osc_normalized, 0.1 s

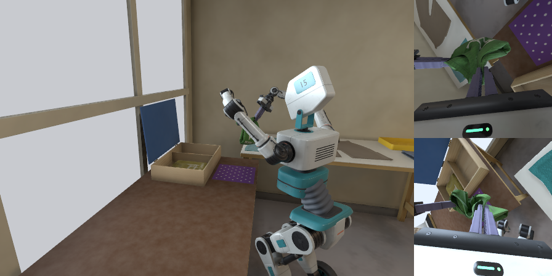R 522 -70 308, 11 59 -80, -12 -79 -60, 5. L 520 74 309, 11 -59 -80, -13 79 -60, 8. Base. Camera -661 1114 631, 81 -52 -27, -54 -84 0

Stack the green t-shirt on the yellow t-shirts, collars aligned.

[0.000, 0.000, 0.000, 0.000, 0.000, 0.000, 0.95, 0.000, 0.000, 0.000, 0.000, 0.000, 0.000, 0.95, 0.053, 0.004, 0.102]
